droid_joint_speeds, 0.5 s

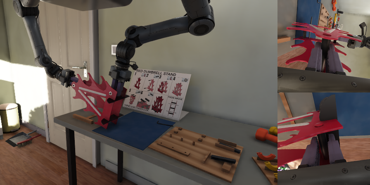R joints 62 10 -107 109 -60 -34 -1, 237 70 193, 0 26 -97, 0 -97 -26, 23. L joints 40 75 -119 87 26 58 -54, 242 336 194, 19 -94 -29, 0 -30 96, 14. Torso joints 650. Base. Camera -415 -477 400, 82 52 -24, 54 -84 4

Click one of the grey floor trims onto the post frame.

[0.14, 0.07, 0.12, 0.28, -0.24, 0.04, 0.29, 0.76, 0.00, 0.00, 0.00, 0.00, 0.00, 0.00, 0.00, 1.00, 0.000, 0.000, 0.000, 0.000]
